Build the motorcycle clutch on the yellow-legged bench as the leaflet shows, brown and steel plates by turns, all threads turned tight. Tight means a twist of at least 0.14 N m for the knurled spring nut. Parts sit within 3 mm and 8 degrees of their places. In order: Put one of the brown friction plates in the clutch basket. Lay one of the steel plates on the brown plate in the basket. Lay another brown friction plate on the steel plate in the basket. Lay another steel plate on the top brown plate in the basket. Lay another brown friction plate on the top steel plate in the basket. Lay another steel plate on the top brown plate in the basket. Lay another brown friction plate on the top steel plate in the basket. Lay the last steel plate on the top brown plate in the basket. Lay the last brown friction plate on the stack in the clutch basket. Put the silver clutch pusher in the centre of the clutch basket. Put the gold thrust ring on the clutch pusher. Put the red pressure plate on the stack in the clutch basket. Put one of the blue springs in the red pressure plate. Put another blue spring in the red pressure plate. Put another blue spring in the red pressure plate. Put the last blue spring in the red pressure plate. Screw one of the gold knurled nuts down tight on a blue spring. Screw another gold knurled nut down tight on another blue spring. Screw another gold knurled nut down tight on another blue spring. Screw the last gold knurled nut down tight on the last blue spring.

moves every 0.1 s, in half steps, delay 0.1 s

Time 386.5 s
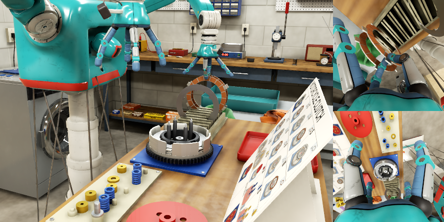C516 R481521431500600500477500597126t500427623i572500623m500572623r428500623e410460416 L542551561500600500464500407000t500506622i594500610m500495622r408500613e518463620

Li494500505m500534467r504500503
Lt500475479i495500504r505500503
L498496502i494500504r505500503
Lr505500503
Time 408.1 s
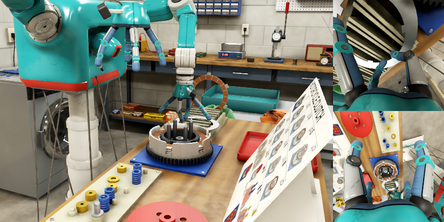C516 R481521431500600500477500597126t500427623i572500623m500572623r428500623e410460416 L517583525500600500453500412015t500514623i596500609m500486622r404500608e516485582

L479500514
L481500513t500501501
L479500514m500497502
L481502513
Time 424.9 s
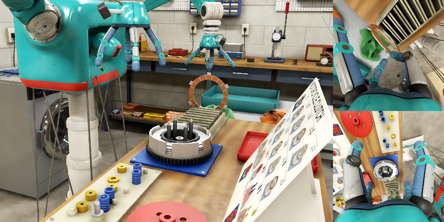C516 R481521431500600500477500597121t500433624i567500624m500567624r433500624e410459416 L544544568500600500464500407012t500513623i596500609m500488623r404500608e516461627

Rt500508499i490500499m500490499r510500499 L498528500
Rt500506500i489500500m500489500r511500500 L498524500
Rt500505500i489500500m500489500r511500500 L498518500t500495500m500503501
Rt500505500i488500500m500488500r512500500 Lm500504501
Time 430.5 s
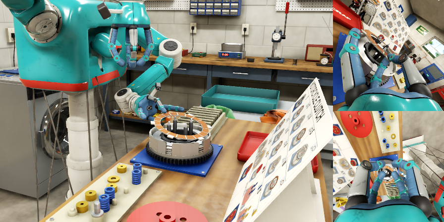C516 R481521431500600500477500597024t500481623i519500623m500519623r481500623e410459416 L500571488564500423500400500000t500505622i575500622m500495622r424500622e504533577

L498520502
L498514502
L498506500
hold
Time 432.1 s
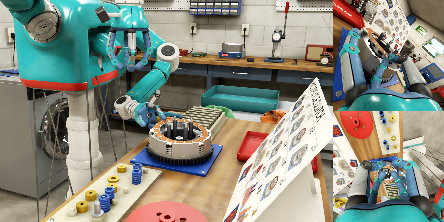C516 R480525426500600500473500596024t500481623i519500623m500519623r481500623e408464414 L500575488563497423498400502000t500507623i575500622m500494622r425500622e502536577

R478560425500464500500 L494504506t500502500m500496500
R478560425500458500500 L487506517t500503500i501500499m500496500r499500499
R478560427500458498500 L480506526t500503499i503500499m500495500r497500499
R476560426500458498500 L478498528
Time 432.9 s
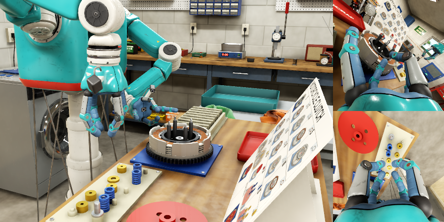C516 R471553393500600501423499564024t500481623i519500623m500519623r481500623e407474411 L495568497561498421499400502010t500511623i581500619m500488622r419500620e510529583

R489578463498468500500 L556478582500544502500i511500492r489500493
R492576479498480500500 L556492578500544502500t500501500i508500493r492500494
R495556490500490498500 L541498559502534500500i506500495r495500495
R498532498 L525498536502522500500i504500497r497500497e515462537
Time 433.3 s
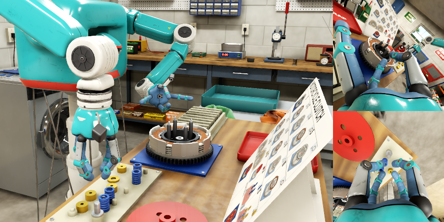C516 R469571386499600500411499546024t500481623i519500623m500519623r481500623e412480409 L506565514534499406500400501012t500512623i593500611m500487623r407500611e523512603

R498514500 L511496517e507476516
L504496506500504500500r497500497
hold
hold
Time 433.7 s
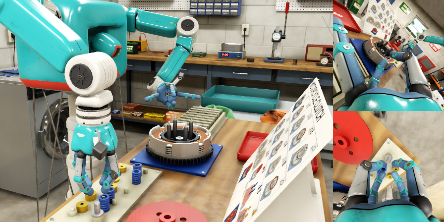C516 R469574386500600500411500546024t500481623i519500623m500519623r481500623e413480409 L509564517526500404500400500012t500513623i596500608m500487623r407500611e523509605

hold
hold
hold
L498498500
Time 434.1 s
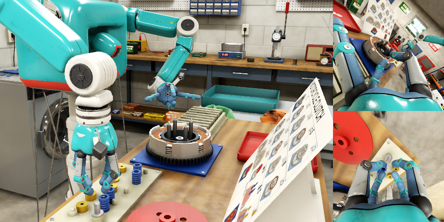C516 R469574386500600500411500546024t500481623i519500623m500519623r481500623e413480409 L509564517527500404500400500012t500513623i596500609m500487623r407500611e523509605

hold
hold
R498514500
R496532500
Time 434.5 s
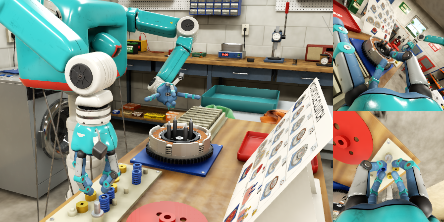C516 R469574386500600500411500546024t500481623i519500623m500519623r481500623e413481409 L508565517527500404500400500012t500513623i596500609m500487623r407500611e523509604

R496536500 L498498500
R496534500
R498528500
R498522500
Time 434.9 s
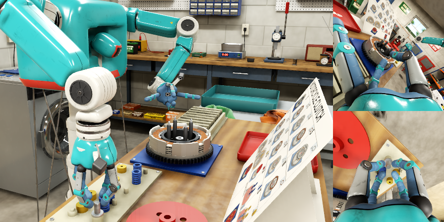C516 R469583386500600500411500546024t500481623i519500623m500519623r481500623e417484408 L508565517527500404500400500012t500513623i596500609m500487623r407500611e523509604

R498510500
hold
hold
Rt500505500i496500500m500495500r504500500
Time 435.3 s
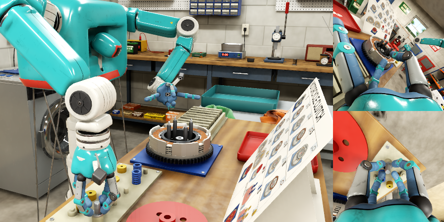C516 R469585386500600500411500546024t500481623i519500623m500519623r481500623e417485408 L508565517527500404500400500012t500513623i596500609m500487623r407500611e523509604

hold
Rt500505500i495500500m500494500r505500500
Rt500505500i495500500m500494500r505500500
Rt500505500i495500500m500494500r505500500
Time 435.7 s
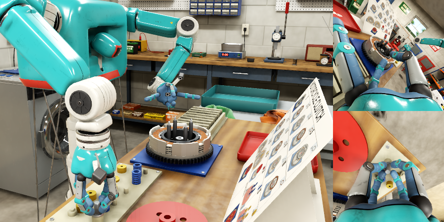C516 R469585386500600500411500546014t500487623i515500623m500514623r485500623e417485408 L508565517527500404500400500012t500513623i596500609m500487623r407500611e523509604

Rt500505500i495500500m500494500r505500500
Rt500500499i495500500m500499499r505500500
Ri495500500r500500499
Rt500506497i495500497m500492496r506500496
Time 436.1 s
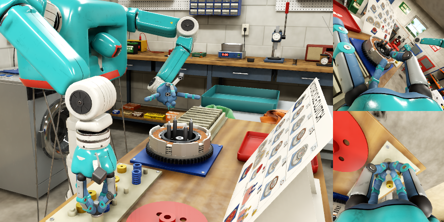C516 R469585386500600500411500546010t500488624i511500624m500512624r488500624e417485408 L508565517527500404500400500012t500513623i596500609m500487623r407500611e523509604

Rt500513494i486500491m500482491r515500491
Rt500517491i480500486m500476486r523500486
Rt500513494i484500490m500480489r519500490
R500486502t500513493r518500490
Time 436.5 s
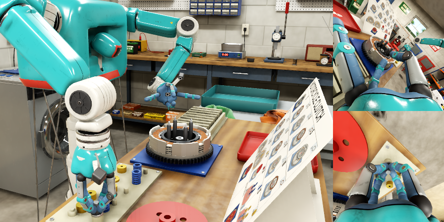C516 R469585386500600500411500546006t500490623i509500623m500510624r489500623e417485408 L508565517527500404500400500012t500513623i596500609m500487623r407500611e523509604

R500466502
R498438500
R498412500
R503398508500498500500
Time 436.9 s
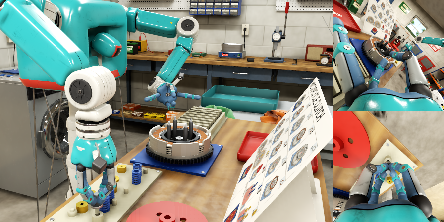C516 R469576386500600500411500546006t500490623i509500623m500510624r489500623e411480409 L508565517527500404500400500012t500513623i596500609m500487623r407500611e523509604

R510400521
R521418543500498500500t500514491i482500488m500478486r520500487
R533444568500496500500t500515491i481500487m499477485r521500486
R542468585500496502500t500516490i480500486m499476484r522500485e525480506
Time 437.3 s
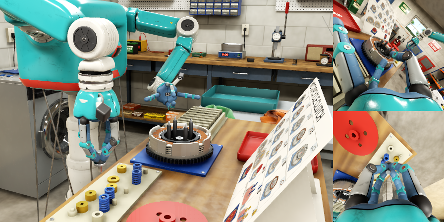C516 R472556393501600500410501544006t500491623i509500623m500510624r489500623e407475410 L508565517527500404500400500012t500513623i596500609m500487623r407500611e523509604

R547484591500496502500r522500486
R547492593500496500500
R545494593
R545492593500498500500
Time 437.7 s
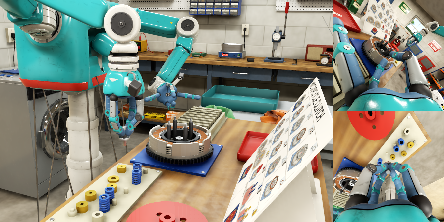C516 R482554413500600500409500542006t500491623i509500623m500510624r489500623e416472411 L508565517527500404500400500012t500513623i596500609m500487623r407500611e523509604

R547492593500496500500
R547494593e566484519
R545494593502496500500e570484525
R545492593
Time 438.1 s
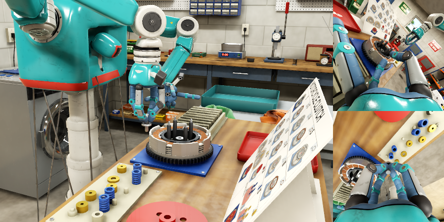C516 R493553433500600500408500540006t500491623i509500623m500510624r489500623e431469416 L508565517527500404500400500012t500513623i596500609m500487623r407500611e523509604

R547492593500496498500
R547492593
R547492593500498500500
R545494591500498500500e574494549
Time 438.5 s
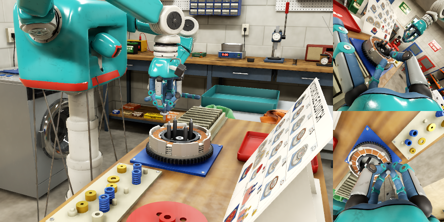C516 R503552454500600500407500537006t500491623i509500623m500510624r489500623e447468424 L508565517527500404500400500012t500513623i596500609m500487623r407500611e523509604

R543500587e568496551
R533514572e557506544
R521534545
R510550521
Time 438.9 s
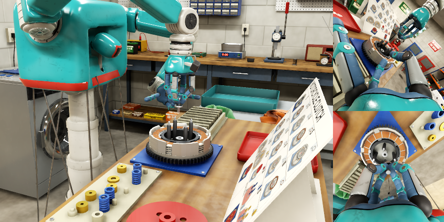C516 R512554471500600500407500536006t500491623i509500623m500510624r489500623e460469433 L508565517527500404500400500012t500513623i596500609m500487623r407500611e523509604

R502560506
R498552502t500515491m499476484
R498536500m499476484
R498520500m499476484
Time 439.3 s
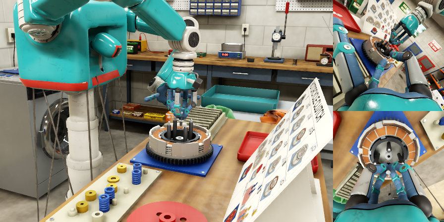C516 R513566473500600500407500537006t500491623i509500623m500510624r489500623e463476434 L508565517527500404500400500012t500513623i596500609m500487623r407500611e523509604

R498510500m499476485
Rm498476485
R498498500m498476484
R498498500m498476484
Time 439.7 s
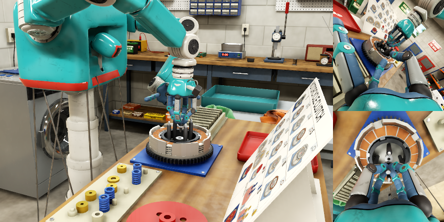C516 R513569473500600500407500537006t500491623i509500623m500510624r489500623e464477434 L508565517527500404500400500012t500513623i596500609m500487623r407500611e523509604

Rm498476484
Rm498476484
R498496500m498476484
Rm498476484
R498498500m498476484
R498504500m498476484
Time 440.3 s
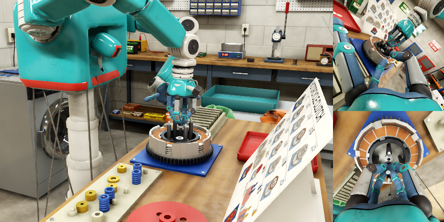C516 R513569472500600500407500537006t500491623i509500623m500510624r489500623e464477434 L508565517527500404500400500012t500513623i596500609m500487623r407500611e523509604

R496508500m498476484
R496508500t499515491m498476484
R496508502t499515491m498476484
R498510500t499515491m498476484
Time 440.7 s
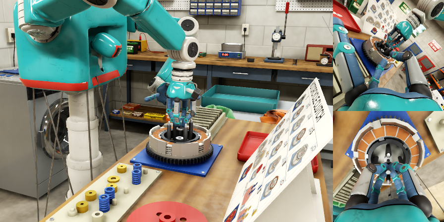C516 R512571472500600500407500537006t500491623i509500623m500510624r489500623e464478434 L508565517527500404500400500012t500513623i596500609m500487623r407500611e523509604

R498510500t499515491m498476484
R498508500t499515491m498476484
R498508500t499515491m498476484
R498508500t499515491m498476484
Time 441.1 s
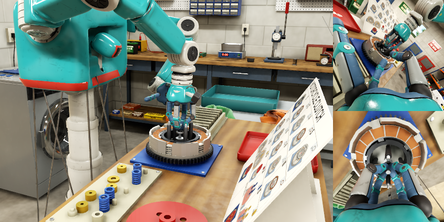C516 R512574472500600500407500537006t500491623i509500623m500510624r489500623e465480434 L508565517527500404500400500012t500513623i596500609m500487623r407500611e523509604

R498508500t499515491m498476484
R498508500t499515491m498476484
R498508500t499515491m498476484
R498508500t499515491m498476484
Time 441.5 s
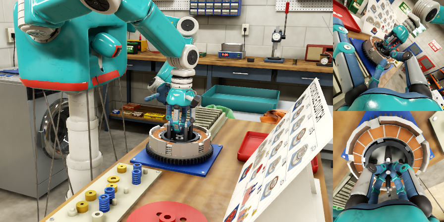C516 R512576472500600500407500536006t500491623i509500623m500510624r489500623e466481434 L508565517527500404500400500012t500513623i596500609m500487623r407500611e523509604

R498508500t499515491m498476484
R498508500t499515491m498476484
Rt499515491m497476484
R498498500t499517490i478500485m498474482r524500484
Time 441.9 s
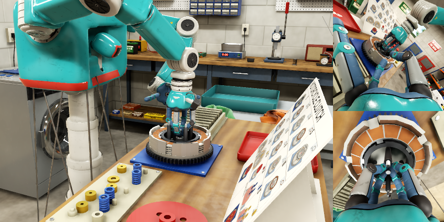C516 R512577472500600500407500537006t500491623i509500622m500510624r489500623e466482435 L508565517527500404500400500012t500513623i596500609m500487623r407500611e523509604

Rt499517490m497474482
Rt499517490m497474482
Rt499517490m497474482
Rt499517490m497474482
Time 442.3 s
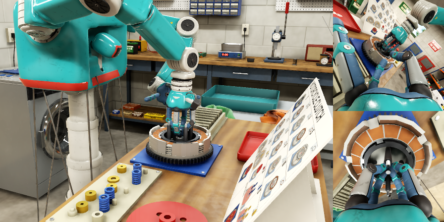C516 R512577472500600500407500537006t500491623i509500622m500510624r489500623e466482435 L508565517527500404500400500012t500513623i596500609m500487623r407500611e523509604

Rt499517490m497474482
Rt499515491i480500487m498476485r522500486
R498498502500502500500t500507496i490500495m499489494r511500495
R498498502500504500500t500499500i501500500m500501500r499500500
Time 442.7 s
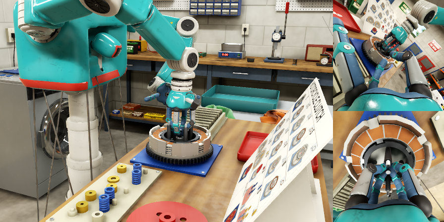C516 R512577472500600500407500537006t500490623i509500623m500510624r489500623e466482435 L508565517527500404500400500012t500513623i596500609m500487623r407500611e523509604

R498498500500504500500t500498500i502500500m500502500r498500500
Rt500497500i503500500m500503500r497500500
R498498500t500497499i503500499m500503499r497500499
R498494500t500493500i507500500m500508500r493500500
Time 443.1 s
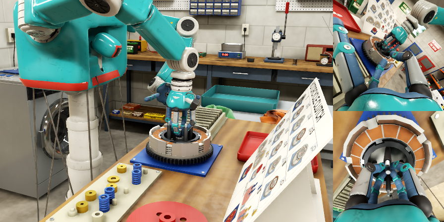C516 R512577472500600500408500539014t500486623i512500623m500513624r486500623e466482435 L508565517527500404500400500012t500513623i596500609m500487623r407500611e523509604

R498480502t500494500m500507499r495500500
R500460502t500496500m500505500
R500440500
R498424500t500499500i502500500m500501500r499500500
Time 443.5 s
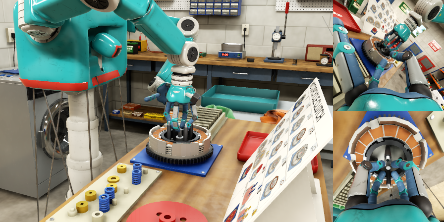C516 R512570472500600500408500539024t500481623i518500623m500519623r481500623e464478434 L508565517527500404500400500012t500513623i596500609m500487623r407500611e523509604

R487424491500502500500t500492500i508500500m500507500r492500500
R472436474500504500500i508500500
R455462455500508500500r494500500
R439492438500512500500t500498500
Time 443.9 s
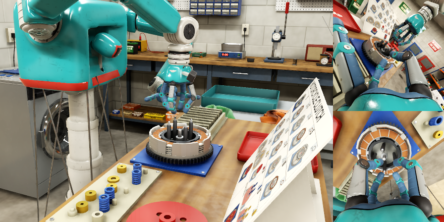C516 R507557467500600500409500542037t500474623i525500623m500525623r475500623e455470428 L508565517527500404500400500012t500513623i596500609m500487623r407500611e523509604

R430508429500516500500e430494455
R428512427500516502500
R428510429500516500500
R428512427498516500500
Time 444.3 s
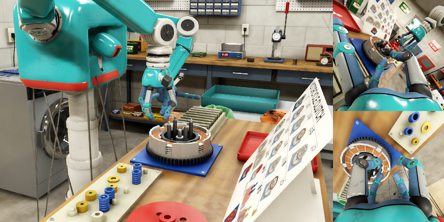C516 R492560451500600500415500552039t500474623i526500623m500526623r474500623e437470418 L508565517527500404500400500012t500513623i596500609m500487623r407500611e523509604

R430514427500516500500
R430518429500516502500
R437534437500516502500
R444554444500514500500
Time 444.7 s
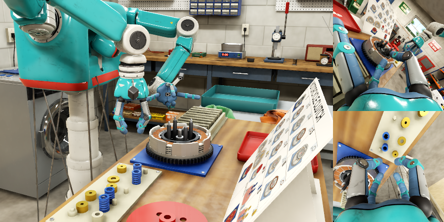C516 R477565435500600500422500562039t500474623i526500623m500526623r474500623e420473412 L508565517527500404500400500012t500513623i596500609m500487623r407500611e523509604

R457568457498512500500
R472574470498508500500
R483560483
R489538491
